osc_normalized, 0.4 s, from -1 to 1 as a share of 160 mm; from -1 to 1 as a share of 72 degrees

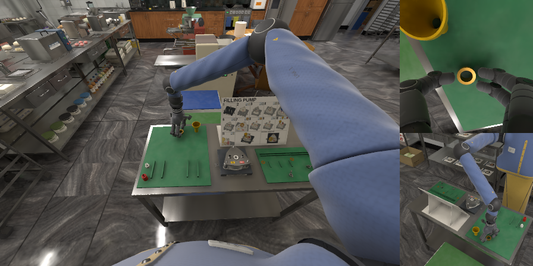R 803 105 26, 0 0 -100, -94 35 0, 43, tips 0 -34 158, 15 32 160, -15 32 160. Base. Camera 139 -5 722, 68 -2 -73, -3 -100 0

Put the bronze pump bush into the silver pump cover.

[-0.001, 0.000, -0.002, 0.000, 0.000, 0.000, 0.55, 0.000, 0.033, 0.000, 0.000, -0.032, 0.000, 0.000, -0.032, 0.000, 0.000, 0.000, 0.000]
